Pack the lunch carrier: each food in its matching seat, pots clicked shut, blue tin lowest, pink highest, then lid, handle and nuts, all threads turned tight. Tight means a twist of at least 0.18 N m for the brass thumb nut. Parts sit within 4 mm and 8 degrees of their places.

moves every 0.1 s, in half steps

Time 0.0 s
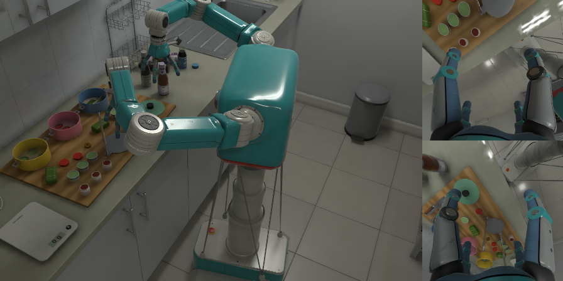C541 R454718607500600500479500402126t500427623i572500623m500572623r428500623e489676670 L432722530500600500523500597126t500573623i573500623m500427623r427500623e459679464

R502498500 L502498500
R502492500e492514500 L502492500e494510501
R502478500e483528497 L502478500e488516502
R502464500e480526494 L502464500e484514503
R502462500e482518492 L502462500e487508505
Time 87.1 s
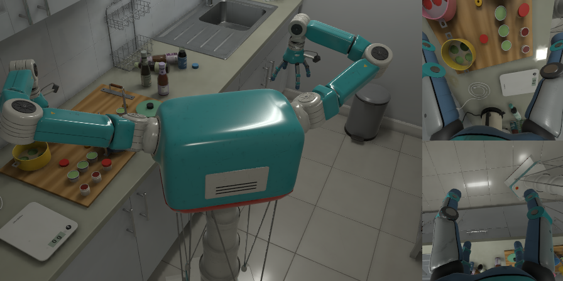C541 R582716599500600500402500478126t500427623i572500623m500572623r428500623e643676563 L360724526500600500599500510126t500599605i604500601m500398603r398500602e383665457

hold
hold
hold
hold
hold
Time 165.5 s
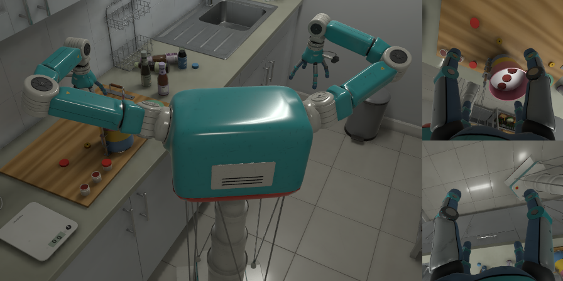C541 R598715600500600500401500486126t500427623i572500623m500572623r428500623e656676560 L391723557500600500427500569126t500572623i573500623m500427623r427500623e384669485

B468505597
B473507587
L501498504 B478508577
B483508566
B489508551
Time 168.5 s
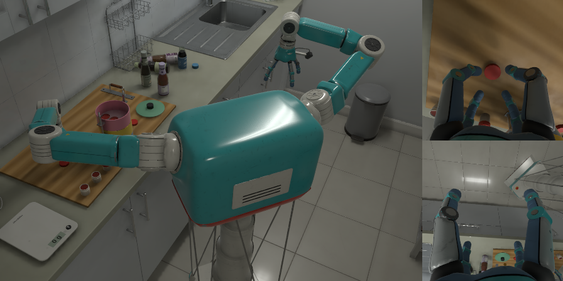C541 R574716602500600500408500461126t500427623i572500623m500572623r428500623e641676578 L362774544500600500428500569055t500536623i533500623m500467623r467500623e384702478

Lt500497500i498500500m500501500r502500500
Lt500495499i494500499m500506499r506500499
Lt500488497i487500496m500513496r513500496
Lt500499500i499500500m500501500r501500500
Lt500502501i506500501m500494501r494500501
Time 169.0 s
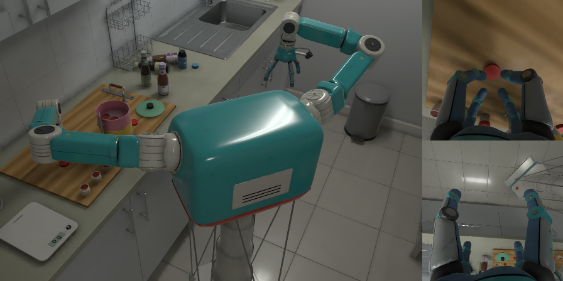C541 R574716602500600500408500461126t500427623i572500623m500572623r428500623e641676578 L362774544500600500428500569035t500527621i522500621m500478621r478500621e384702477

hold
hold
hold
hold
L500518498
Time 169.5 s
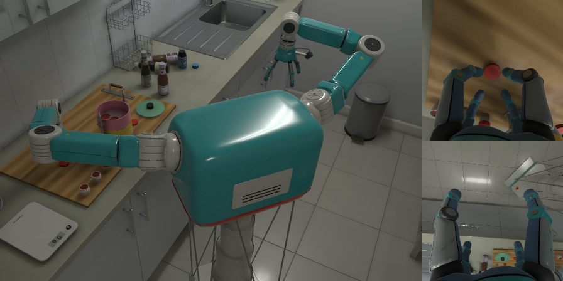C541 R574716602500600500408500461126t500427623i572500623m500572623r428500623e641676578 L362774544500600500428500569048t500531623i531500623m500469623r469500623e384702477

L497536496
L497544496e502514512
L500538498e502516510
L502524500e502510508
L502510498t500496500i497500500m500503500r503500500e500508502
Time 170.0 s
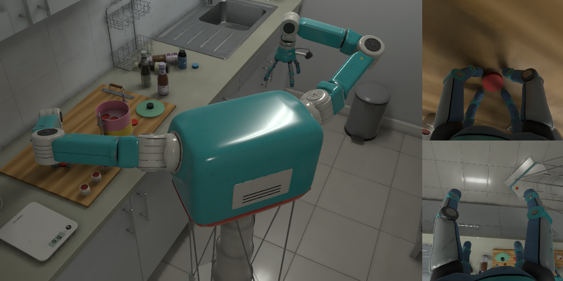C541 R574716602500600500408500461126t500427623i572500623m500572623r428500623e641677578 L362783544500600500428500569048t500531623i531500623m500469623r469500623e385706479

L500500498i496500500m500504500r504500500
Lt500496500
L500498500t500496500i496500500m500504500r504500500
Lt500496500i496500500m500504500r504500500
Lt500496500i496500500
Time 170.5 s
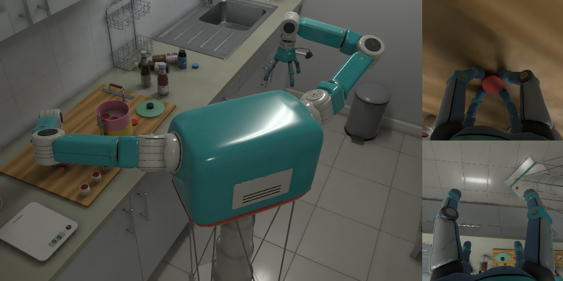C541 R574716602500600500408500461126t500427623i572500623m500572623r428500623e641677578 L362784544500600500428500569038t500525623i527500623m500473623r474500623e385706480

Lt500496500i496500500m500504500r504500500
Lt500501500i496500500m500499500
Lt500499500i499500500m500501500r501500500
Lt500493498i492500497m500509497r508500497
Lt500487495i484500493m500517493r516500493
Lt500485493i479500490m500521490r521500490
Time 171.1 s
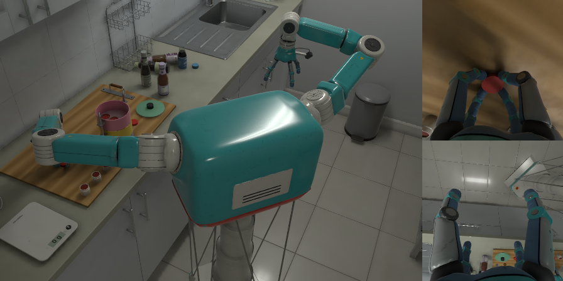C541 R574716602500600500408500461126t500427623i572500623m500572623r428500623e641677578 L362784544500600500428500569032t500522623i523500623m500476623r477500623e385706480

hold
L502494498
L502480498i481500491
L504466497
L515456485
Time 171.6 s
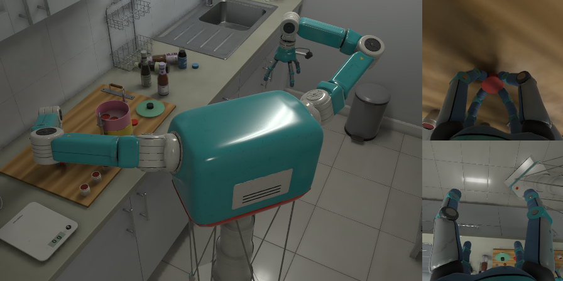C541 R574716602500600500408500461126t500427623i572500623m500572623r428500623e641677578 L362780544500600500428500569031t500521623i522500622m500476622r477500622e385705478

L531452465
L555458439
L573468419
L581476409
L585476409
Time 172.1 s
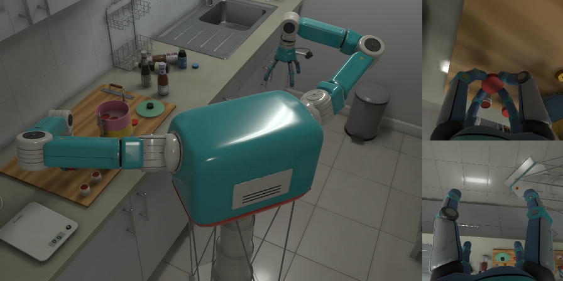C541 R574716602500600500408500461126t500427623i572500623m500572623r428500623e641677578 L379771525499600500428499569031t500521623i522500622m500476622r477500622e384692459

L583478411
L578480416
L564484433
L543488454
L522492477
